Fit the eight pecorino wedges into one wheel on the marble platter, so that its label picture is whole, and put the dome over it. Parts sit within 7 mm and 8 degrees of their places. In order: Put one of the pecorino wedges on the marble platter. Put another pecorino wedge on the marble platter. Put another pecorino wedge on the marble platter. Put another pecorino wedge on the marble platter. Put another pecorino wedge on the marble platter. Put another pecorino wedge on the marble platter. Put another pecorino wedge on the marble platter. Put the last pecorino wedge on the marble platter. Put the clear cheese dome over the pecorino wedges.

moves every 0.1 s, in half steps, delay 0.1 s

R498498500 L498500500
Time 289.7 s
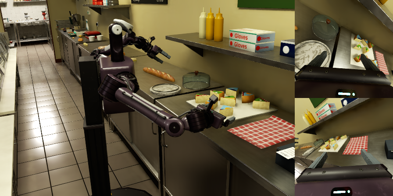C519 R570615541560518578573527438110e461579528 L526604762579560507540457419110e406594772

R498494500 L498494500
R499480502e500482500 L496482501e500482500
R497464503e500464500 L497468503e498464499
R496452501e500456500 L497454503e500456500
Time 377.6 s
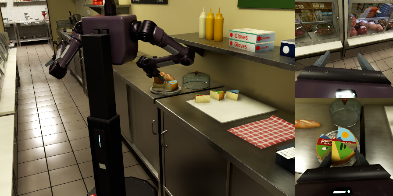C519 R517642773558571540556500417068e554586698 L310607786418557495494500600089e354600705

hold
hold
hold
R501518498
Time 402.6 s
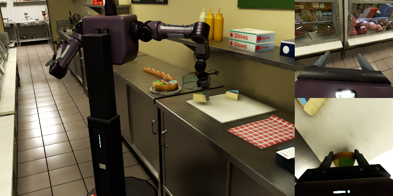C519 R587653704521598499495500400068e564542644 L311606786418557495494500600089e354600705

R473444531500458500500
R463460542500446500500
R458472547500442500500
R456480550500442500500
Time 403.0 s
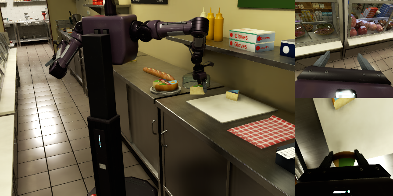C519 R579644712520598506533499406068e564538644 L310606786418557495494500600089e354600705

R454488550502442500500
R454492550500440500500
R454492550500440500500
R452494550500442502500
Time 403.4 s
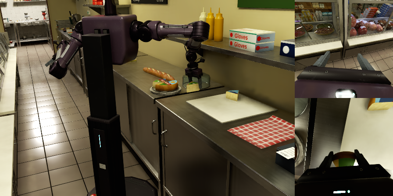C519 R571642723516598514568499426068e565543645 L311606786418557495494500600089e354600705

R452494550500442502500
R452496549500442500500
R452496550500442500500
R452496550500440500500
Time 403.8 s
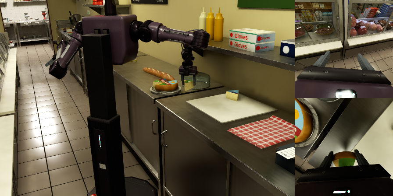C519 R559641736506598520595500469068e565558651 L311606786418557495494500600089e354600705

R452496549500440500500
R451496547500442500500e501542549
R451498547500442500500e507524554
R452498549500442500500e510510559
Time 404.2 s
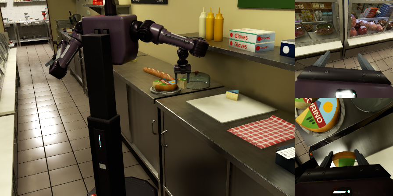C519 R549641747497598521599500515068e566567662 L310607786418557495494500600089e354600705

R451498547500442500500e510502566
R451498547500440500500e508496568
R453498546500440500500e507490570
R453498546500442500500e504486575
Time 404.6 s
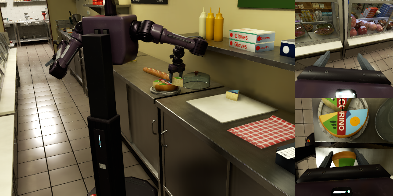C519 R540641757489598518585500553068e567567673 L310606786418557495494500600089e354600705

R453498544500442500500e500480578
R453498544500442500500e497472581
R453498544500442500500e491468584
R455498544500440500500e484470586
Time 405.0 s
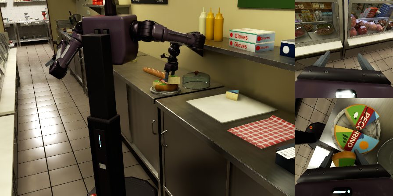C519 R529642767482598511553500585068e567563690 L310607786418557495494500600089e354600705

R455500544500440500500e477468586
R455500544502442500500e471458587
R459500543502446500500e465456585
R462498540500448500500e457456580
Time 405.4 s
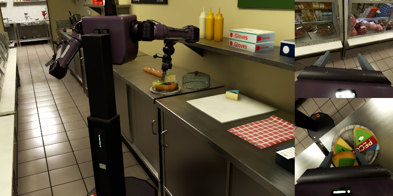C519 R519642778479598502509500600068e563555709 L310607786418557495494500600089e354600705

R467500533500456500500e458466566
R475498524502468500500e467478549
R485498514502482500500
R495498503500494500500
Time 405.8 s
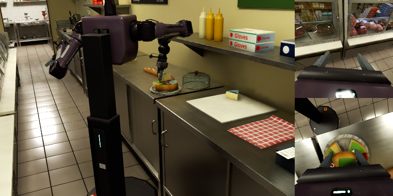C519 R513642785479598496479500598068e555548724 L310607786418557495494500600089e354600705

hold
hold
hold
hold
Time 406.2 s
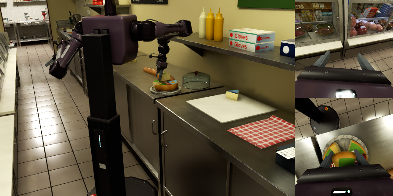C519 R513643786479598495478500598068e553547725 L310607786418557495494500600089e354600705

R477496491
R457496485500500502500
R454496486499498504500
R460496487499498506500
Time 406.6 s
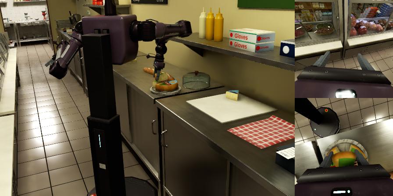C519 R506642784478598495478500598068e553548726 L310607786418557495494500600089e354600705

R471500490
R484508492500500502500
R492520494499500502500
R497532497499500504500
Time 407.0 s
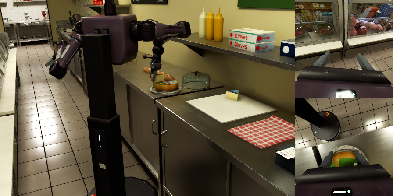C519 R500644783476597494477500597068e552550726 L310607786418557495494500600089e354600705

R498542499501500504500
R499548496500500502500
R501542496500500502500
R501530498
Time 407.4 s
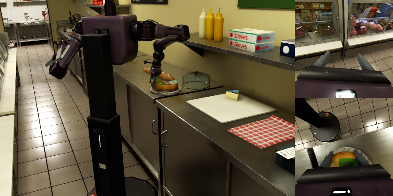C519 R500655783473596494477500597068e550556727 L310607786418557495494500600089e354600705

R501514498
hold
hold
R501500498500500500512
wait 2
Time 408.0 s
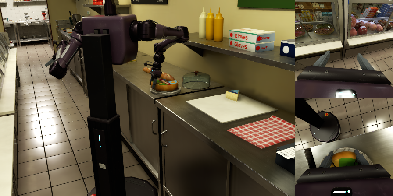C519 R500657783473596494477500597068e549557728 L310607786418557495494500600089e354600705

hold
hold
hold
R491500490501502496500
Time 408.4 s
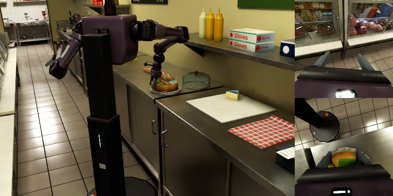C519 R500657783473596494477500597080e549557728 L310607786418557495494500600089e354600705

R474502475503502487500
R473504455503500487500
R494506433
R516504439
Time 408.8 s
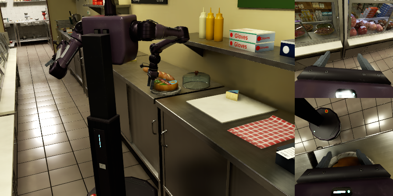C519 R496658776480598495478500597080e550557728 L310607786418557495494500600089e354600705

R526500471
R524500496
R514500505500500500500
R505498503
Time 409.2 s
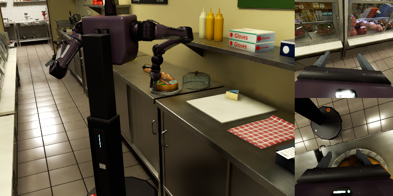C519 R500659771480598495478500598080e555557722 L311606786418557495494500600089e354600705

R502498500
hold
hold
hold
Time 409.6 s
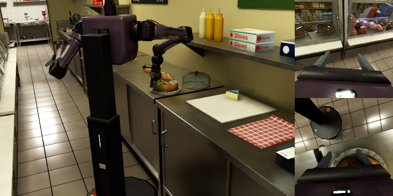C519 R501658771480598495478500598080e555557722 L310607786418557495494500600089e354600705

hold
R493478498500500500515
R488454495500502500500
R499440488499512504500
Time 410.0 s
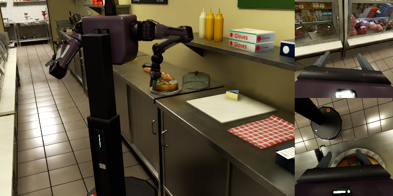C519 R500655771480598496478500598080e555556722 L310607786418557495494500600089e354600705

R516438482498524509500
R535454475499538515500
R548478470500550518500
R556492468501554520500
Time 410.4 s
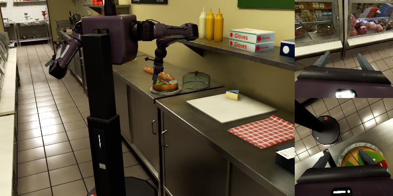C519 R504644767472596501501499600095e562552712 L310607786418557495494500600089e354600705

R557494470503554522500
R558496468507554519500
R560496469509552519500
R564494468510552518500
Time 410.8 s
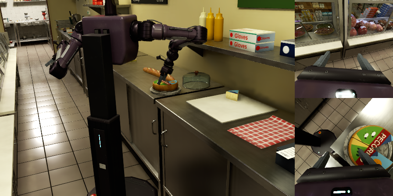C519 R518643760461590519542500591095e570553686 L310607786418557495494500600089e354600705

R568494467512554516500
R572494466514554515500
R578494463514552515500
R581496462515552513500
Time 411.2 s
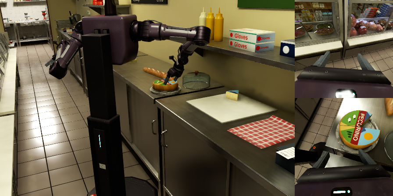C519 R536642752464581546579500562095e568549654 L310606786418557495494500600089e354600705

R585496461517554510500
R590498456518552508500
R596498452520550506500
R598498452517548504500e474480451
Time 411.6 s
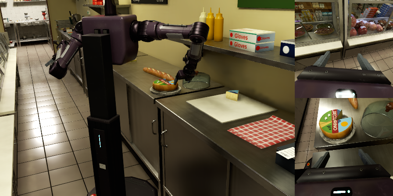C519 R556641743482572567597500526095e561542638 L310606786418557495494500600089e354600705

R598500452517546502500
R598500452516542500500
R595504449514536499500
R595504451512532499500
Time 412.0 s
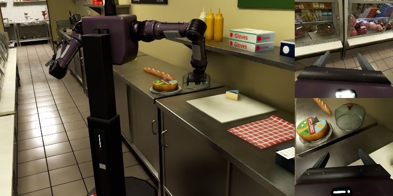C519 R578642732505563577600500494095e557540632 L310606786418557495494500600089e354600705

R595504449510530500500
R595504449510526498500e499508496
R593504449509522496500
R593504449507518496500
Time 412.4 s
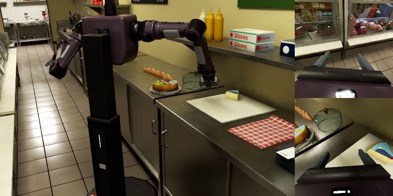C519 R597643722520558579597500475095e556540632 L311606786418557495494500600089e354600705

R590506448504516499500
R585506451504512499500
R578508455504508499500
R563506462
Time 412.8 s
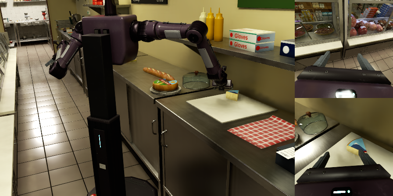C519 R617644710529555579594500465095e559542635 L311606786418557495494500600089e354600705

R546504470
R525500484
R507498494
hold
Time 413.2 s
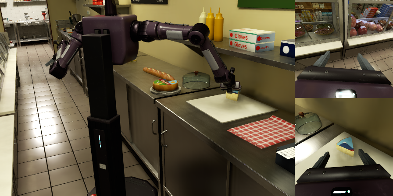C519 R626646705529554579594501465095e562546640 L311606786418557495494500600089e354600705

hold
R498498499
hold
R499500502
R504508516
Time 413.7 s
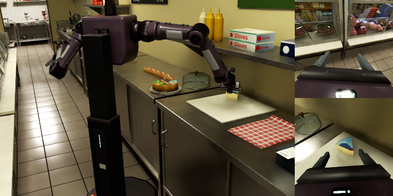C519 R626646705530554579594500465095e562546640 L311606786418557495494500600089e354600705

R509520531
R513530546
R517536555
R517536554
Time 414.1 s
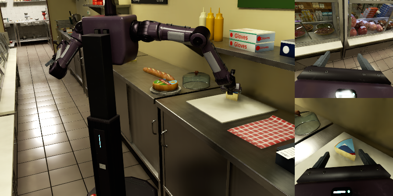C519 R629651713529554579594500465095e565550647 L311606786418557495494500600089e354600705

R513530546
R510522535e500530527
R508514523500502498500e500522518
R502508510e501514512
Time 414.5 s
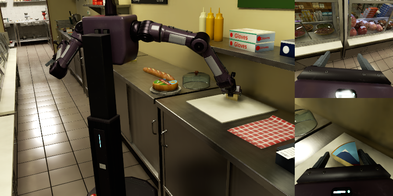C519 R633658723530554578593500464095e567560658 L311606786418557495494500600089e354600705

hold
hold
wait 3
R496496499
hold
